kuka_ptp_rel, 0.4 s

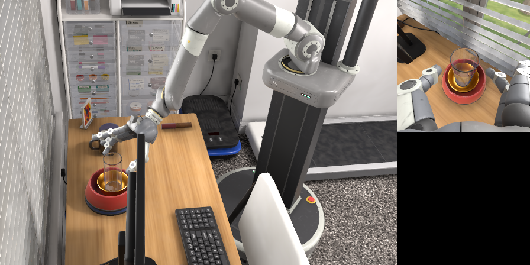R joints 39 55 5 105 137 41 -92, 706 -327 167, 81 -14 -57, -17 -98 0, 103, tips 0 -64 176, 30 120 161, 0 63 178, -30 124 157. Torso joints 830. Camera 1618 500 1310, -67 -39 -63, -56 82 9

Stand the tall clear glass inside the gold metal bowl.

PTP_REL {A1 3.56, A2 -10.63, A3 0.37, A4 12.36, A5 -3.09, A6 2.23, A7 -0.42}
GRIP(109.8)
